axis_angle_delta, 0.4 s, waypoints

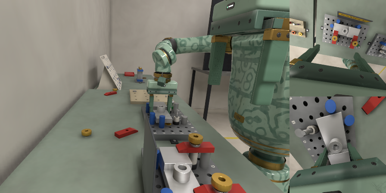R 440 -78 33, 0 0 -100, 100 0 0, 58. L 420 343 224, -1 -1 -100, 0 -100 1, 110. Base. Camera 582 597 269, -11 -96 -25, -99 10 6

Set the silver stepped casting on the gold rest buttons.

right position: 0.0 -0.1 0.0; gripper: 7.3
left position: 0.0 0.0 0.0
base: 0.0 0.0 0.0
